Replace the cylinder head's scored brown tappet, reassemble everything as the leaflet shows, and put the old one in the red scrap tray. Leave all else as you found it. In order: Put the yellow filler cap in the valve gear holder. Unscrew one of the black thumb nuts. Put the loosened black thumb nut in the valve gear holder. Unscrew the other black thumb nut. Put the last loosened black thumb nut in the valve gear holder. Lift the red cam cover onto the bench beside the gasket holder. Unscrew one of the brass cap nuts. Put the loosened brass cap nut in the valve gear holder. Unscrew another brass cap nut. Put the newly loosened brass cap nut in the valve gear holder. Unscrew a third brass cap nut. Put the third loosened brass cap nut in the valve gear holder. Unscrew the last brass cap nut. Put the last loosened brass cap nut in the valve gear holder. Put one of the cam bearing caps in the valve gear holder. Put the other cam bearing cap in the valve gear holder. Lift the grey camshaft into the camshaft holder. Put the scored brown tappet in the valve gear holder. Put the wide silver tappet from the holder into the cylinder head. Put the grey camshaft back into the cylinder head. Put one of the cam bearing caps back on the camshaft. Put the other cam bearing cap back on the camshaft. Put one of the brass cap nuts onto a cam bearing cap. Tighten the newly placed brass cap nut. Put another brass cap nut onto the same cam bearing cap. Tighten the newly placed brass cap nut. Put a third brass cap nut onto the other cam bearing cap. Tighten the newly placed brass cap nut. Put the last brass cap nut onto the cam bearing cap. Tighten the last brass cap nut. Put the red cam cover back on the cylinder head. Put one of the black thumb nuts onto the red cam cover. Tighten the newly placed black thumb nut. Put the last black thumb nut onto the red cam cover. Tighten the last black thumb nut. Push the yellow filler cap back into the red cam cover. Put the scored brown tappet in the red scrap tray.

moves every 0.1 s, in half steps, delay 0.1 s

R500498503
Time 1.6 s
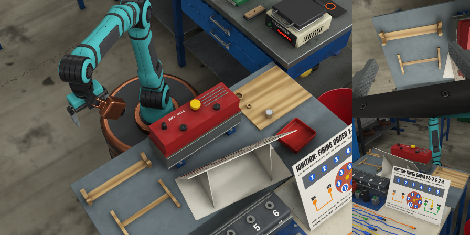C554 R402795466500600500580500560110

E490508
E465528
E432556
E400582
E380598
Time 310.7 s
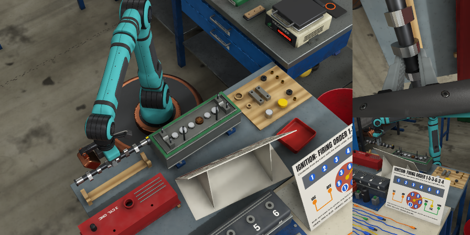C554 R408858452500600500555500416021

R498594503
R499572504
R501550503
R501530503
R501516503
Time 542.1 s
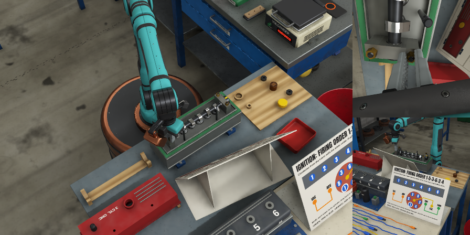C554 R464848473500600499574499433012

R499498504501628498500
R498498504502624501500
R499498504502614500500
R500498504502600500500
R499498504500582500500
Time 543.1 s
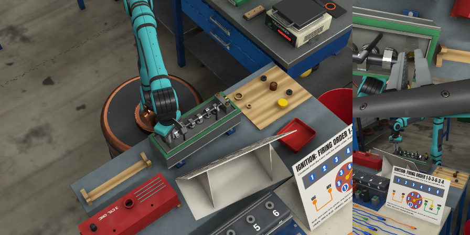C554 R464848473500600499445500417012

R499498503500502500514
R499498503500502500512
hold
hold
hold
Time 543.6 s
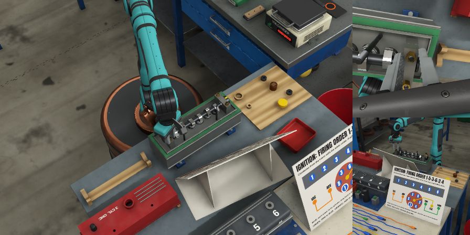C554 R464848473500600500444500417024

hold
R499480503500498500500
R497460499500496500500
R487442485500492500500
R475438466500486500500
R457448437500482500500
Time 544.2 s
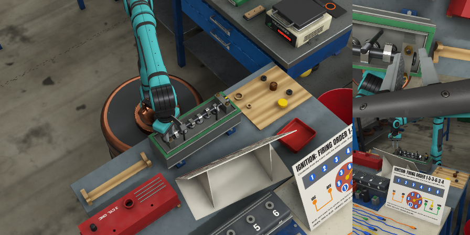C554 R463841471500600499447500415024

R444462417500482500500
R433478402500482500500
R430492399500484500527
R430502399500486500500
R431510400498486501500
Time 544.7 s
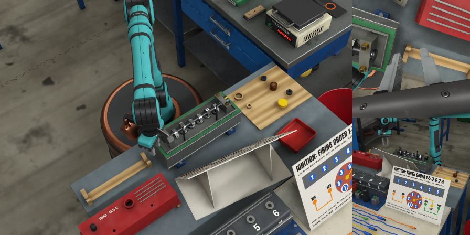C554 R448835449501600500460501408049

R430518400499486503500
R431526401499486503500
R433534404498486501500
R437542408498486501500
R442556416498484501500
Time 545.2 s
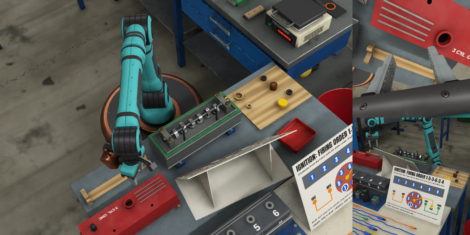C554 R434841428501600500469500405051

R450566425498482501500
R465564450500484500500
R482552476498488500500
R492530493
R498510502
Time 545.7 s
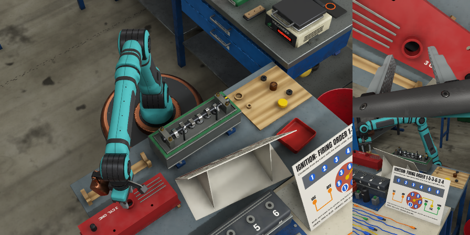C554 R425855415501600500481500402051

hold
R500498502
R500498502
R500500502
R500510502
R500520502
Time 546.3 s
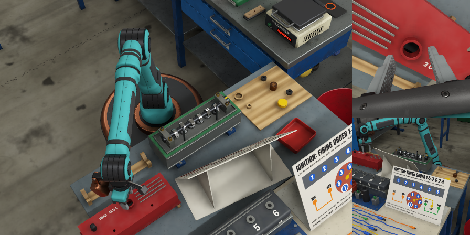C554 R425856414500600500481500402051

R500532502
R500534502
R500528502
R500516502
hold
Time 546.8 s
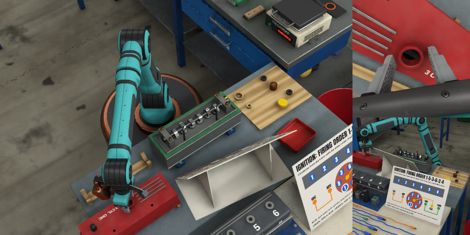C554 R425863414500600500481500402051

hold
hold
R500498502500500500460
R500498502500500500460
R500496502500500500463
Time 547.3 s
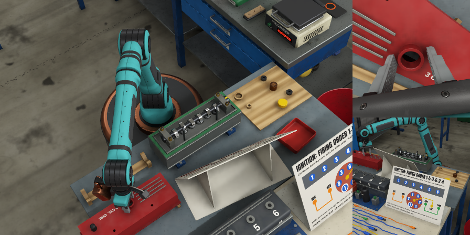C554 R425863414500600500481500402037

hold
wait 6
R501474504
R501450504
R501410504
R501374504
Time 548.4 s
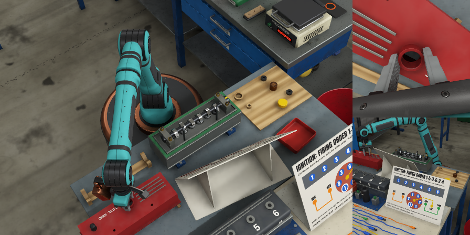C554 R425861414501600501481501402037

R500356502
R500354502
R500358500
R500362502
R501372504
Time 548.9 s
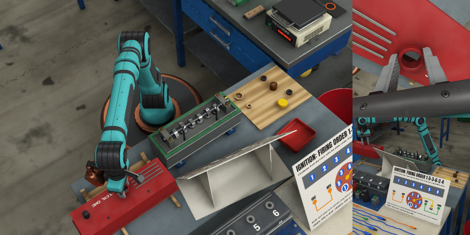C554 R425829414501600501481501402037

R506384511
R523402532
R542420559
R560438586
R571450600
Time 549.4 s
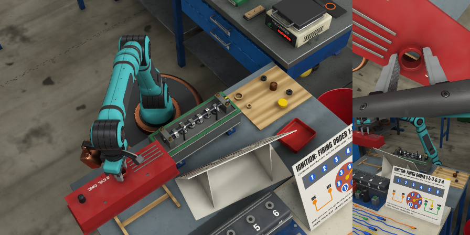C554 R429809419501600501481501402037

R576462605
R578472607
R577478609
R577482609
R579486611
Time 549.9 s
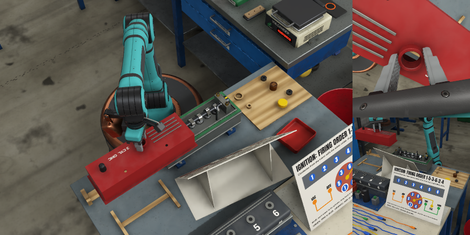C554 R447802445500600500481500402037

R579490611
R579494611
R579496609
R579502609
R579506609
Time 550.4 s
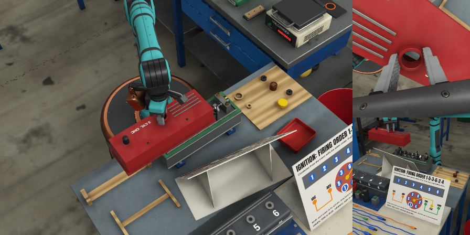C554 R463802467500600500481500402037

R577510609
R577514609
R576524605
R573534600
R559546580
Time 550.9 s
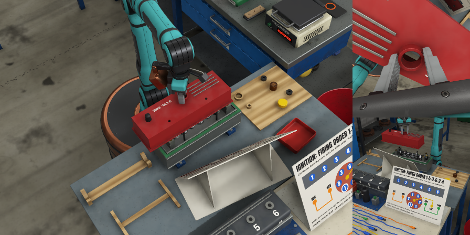C554 R483808494500600500480500402037

R542556559
R523560532500500500500
R509560515
R501558504
R500558500
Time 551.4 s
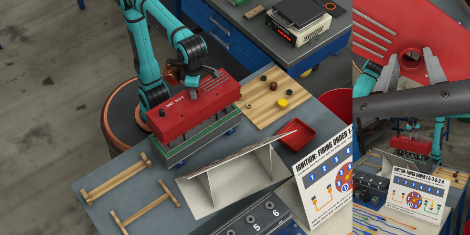C554 R490822503500600500481500402037

R498552502
R498542502
R498524502
hold
hold
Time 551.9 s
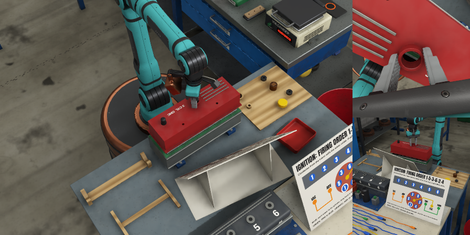C554 R490833503500600501481501402037

hold
hold
hold
R498492500
R498494500
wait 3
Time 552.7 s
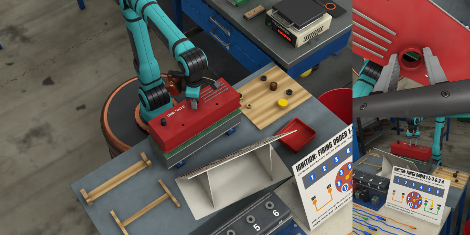C554 R490834503500600500481501402037

hold
R498496500
R498502500
R498504500
R498506502498500500500
R498506502
R498506502
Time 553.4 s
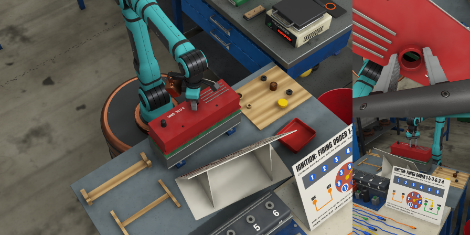C554 R490836503500600500481500402037

R498506502
R498504502
R498504502
R498504500
R498506500
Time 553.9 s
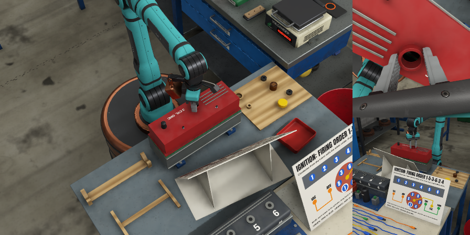C554 R490839503500600500481500402037

R500506502
hold
R498498502
hold
hold
R498492502
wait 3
R500498502500500500515
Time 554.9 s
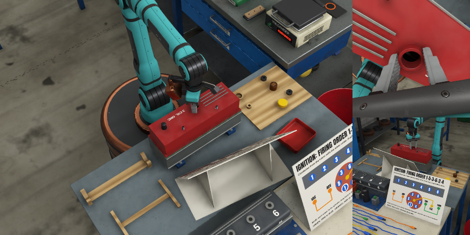C554 R490841503500600500481500402037

R500498502500500500512
hold
hold
hold
hold
R498482500
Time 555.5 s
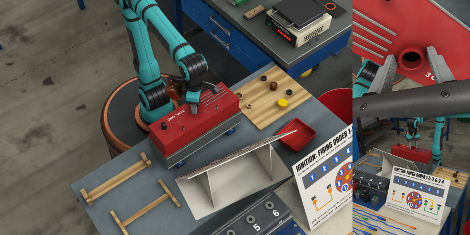C554 R490840503500600500481500402049

R498466500500496500500
R503456504500484500500
R509458506500470500500
R518464511500460500500
R528470513500456500500
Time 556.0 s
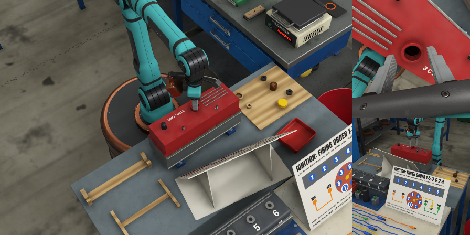C554 R491833504500600500493500400049

R539476519500454500500
R547482524500454500500
R557488528500454500500
R566494530500454498492
R572502533501454498500
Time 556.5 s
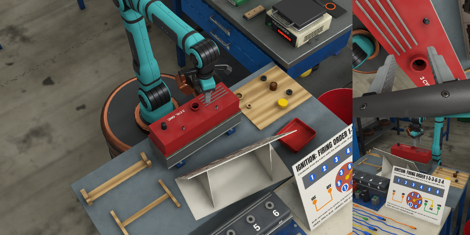C554 R503829509500600500532500405040

R579508535501454498500
R584514538500454500500
R589518541500456500500
R593522543501456498500
R596526544501456498500
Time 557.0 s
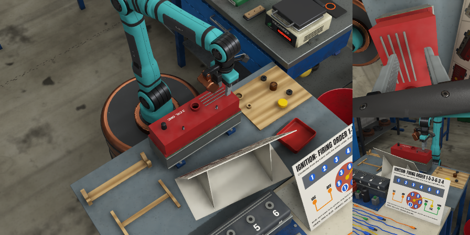C554 R520832516499600500561500421041

R601530544500454497500
R603534546500454497500
R604536546500454497500
R602540547502456499500
R600542546500456500500
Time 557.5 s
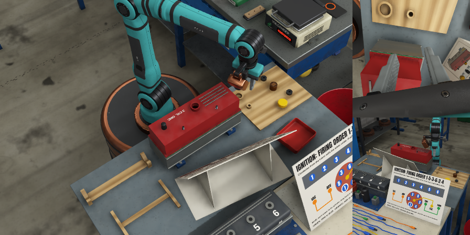C554 R543840526500600500585500448041

R601544544500456500500
R598546544501454497500
R596546542501454497500
R590548541501454497500
R587550540500456498500
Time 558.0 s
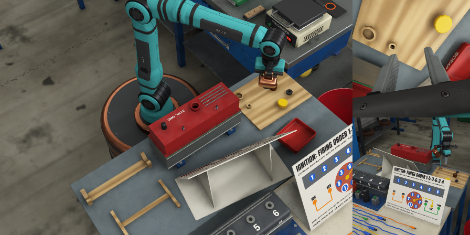C554 R566850536500600500598500481041

R582550536500456498500
R577550534500456498500
R568548529502454500500
R560548528502454500500
R551546523500454498500
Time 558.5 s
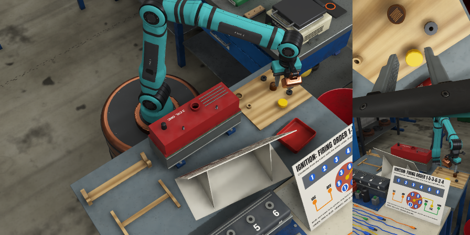C554 R586863545499600500598501521041

R545544520500456498500
R533542514501456498500
R524538511501458498500
R512532508501466498500
R504524505500476500500
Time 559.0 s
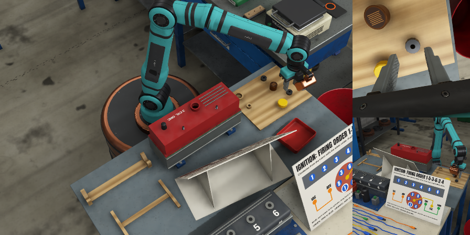C554 R594873548500600500585500552041

R499514502500486500500
R497504501
hold
hold
hold
hold
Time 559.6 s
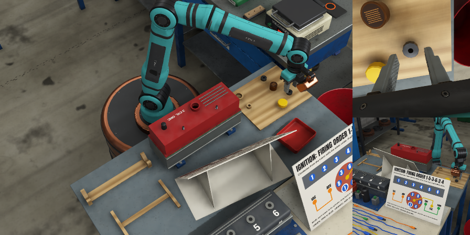C554 R594875548500600500582500557041

hold
hold
R496496499
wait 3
R497510500
R497522500
R498534499
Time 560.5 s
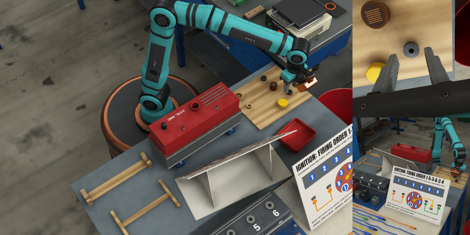C554 R594877548500600500582500557041

R498534499
R497526500
R497516500
hold
R497500500
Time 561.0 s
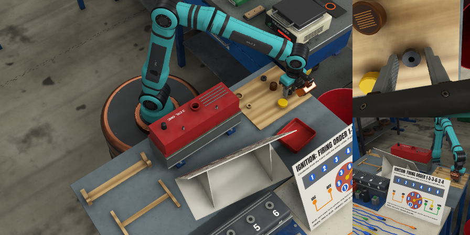C554 R594883548500600500582500557041

hold
R497496500500500500460
hold
hold
R497498500
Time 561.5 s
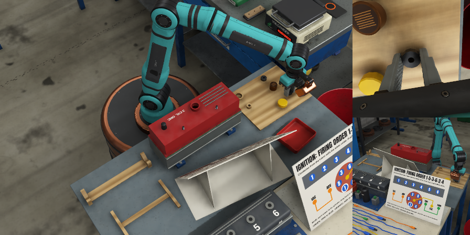C554 R594883548500600500582500557026

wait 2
R496478499500496500500
R494456498500488500500
R480426491500478497500
R466406482500468500500
R447396470500464500500
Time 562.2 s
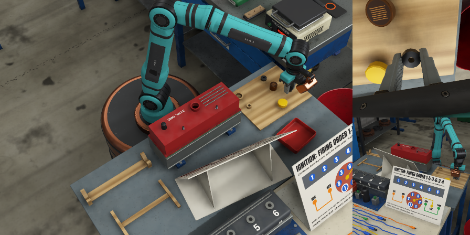C554 R592875547500600500576500565026

R434400463500462500500
R420408456500464500500
R412416452500466500500
R408424447498470501500
R406432446498470501500
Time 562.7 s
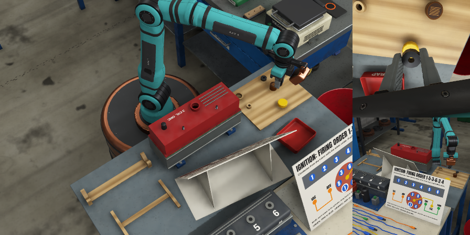C554 R576854537501600500555500584026

R404438445498472501500
R400440444500472500500
R397444442501472502500
R397448441501472502500
R397452440499474503500
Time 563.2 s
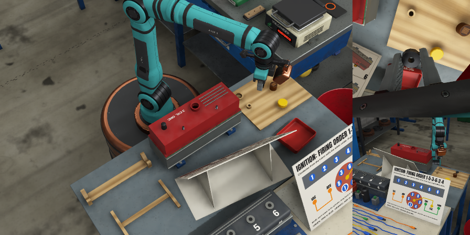C554 R554840525501600500535499594026

R397454440498474501500
R394458440498474501500
R394460438498474500500
R393464437498474502500
R392468437498474502500
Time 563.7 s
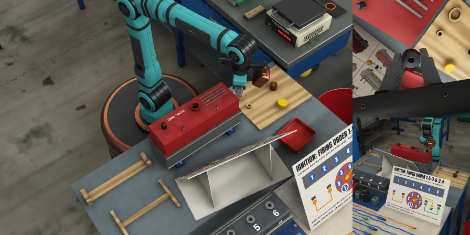C554 R530831511501600500514500599026

R391472437500472502500
R391476438500472500500
R390480438500470500500
R389484437498468502500
R390490435498466502500
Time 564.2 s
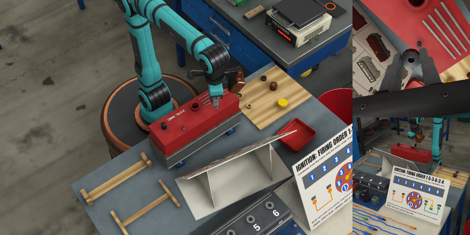C554 R506825496501600501491500600026

R391496435498464502500
R397506440500462502500
R406516445500460502500
R425532457499458502500
R446542467499458502500
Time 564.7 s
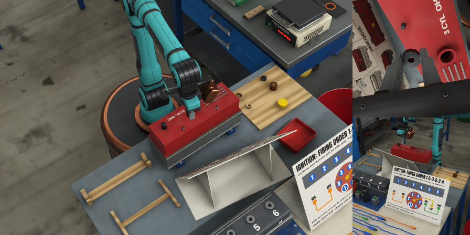C554 R483826483501600501462500593026

R469544482499468502500
R486540492499480502500
R496524500
hold
hold
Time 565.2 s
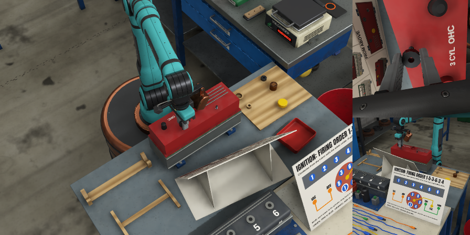C554 R477835479500600500445500584026

hold
hold
R501498503
R502500504
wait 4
R501502503
R499506502
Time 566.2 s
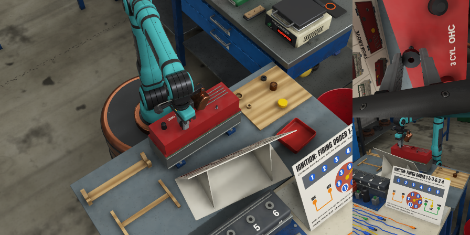C554 R478835479500600500446500584026

R499510502
R499510502
R501510503
R501510503
R501512503
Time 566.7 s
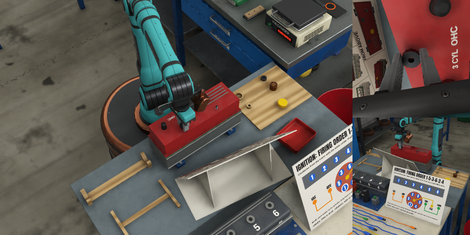C554 R478838479500600500446500584026

R501510503
R501506503
hold
hold
R501500503500542500500
R501500503500586500500
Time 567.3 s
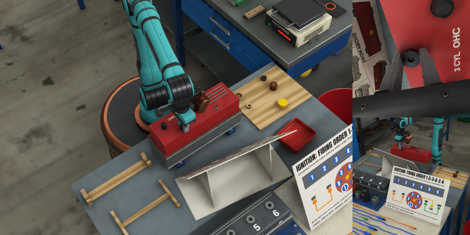C554 R478840479500600500447500585026

R500500504500616500500
R499500504500624500500
R499500504500624500500
R500500504500626500500
R499500504500624500500
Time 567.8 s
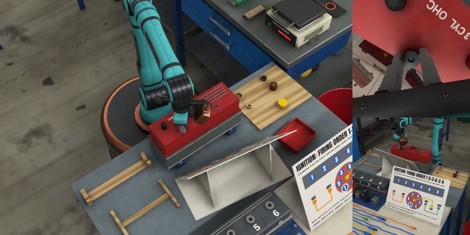C554 R478840479500600500523500597026

R500500504500626500500
R501500504500624500500
R499500504500624500500
R500500504500624500500
R500500504500626500500
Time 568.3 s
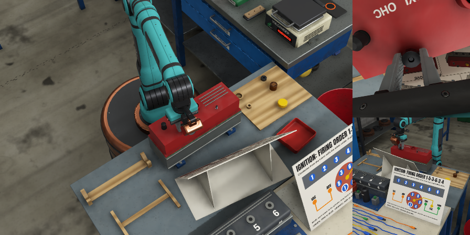C554 R477840479500600500594500535026

R501500504500626500500
R500500504500626500500
R501500504500624500500
R500500504500624500500
R501500504500624500500
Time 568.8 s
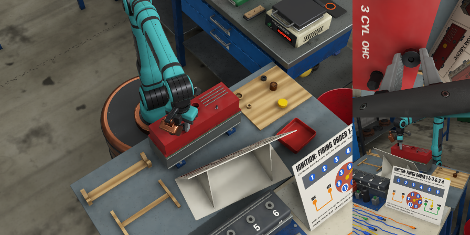C554 R477840479500600500581500441026

R502500504500626500500
R501500506500626500500
R500500504500624500500
R501500504500624498500
R502500504500624498500
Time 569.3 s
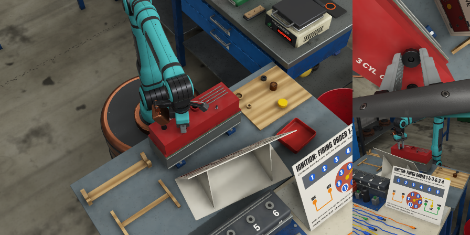C554 R477840479500600500496500400026

R501500504500626500500
R502500504500618500500
R502500503502582499500
hold
R500500503
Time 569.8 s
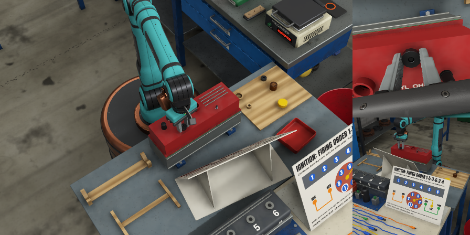C554 R477840479500600500420500441026

R501500503500502500500
hold
hold
R501498503
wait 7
R501498503500500500515
R501498503500500500511
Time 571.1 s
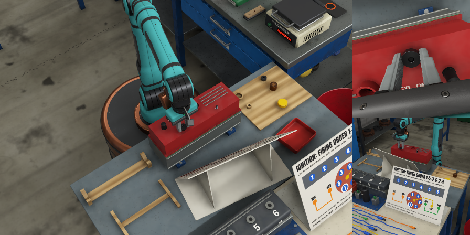C554 R477840479500600500417500444030

hold
hold
hold
R499498502500472500500
R499498502500428500500
R500500503500390500500
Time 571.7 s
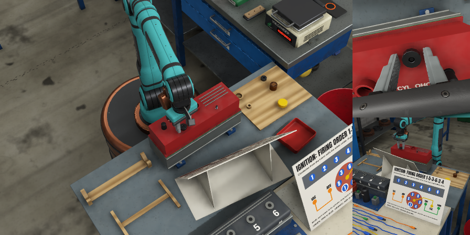C554 R477840479500600500423500437037

R500500503500374500500
R500498503500370500500
R499498503500370500500
R500498502500370500500
R500498502498370500500
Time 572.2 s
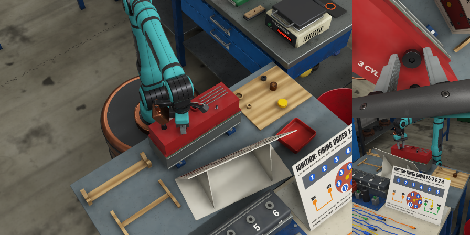C554 R478840479500600500511500401037

R500496502498370500500
R498496504498372499500
R499498502500372500500
R500498503500370500500
R499498503500370500500
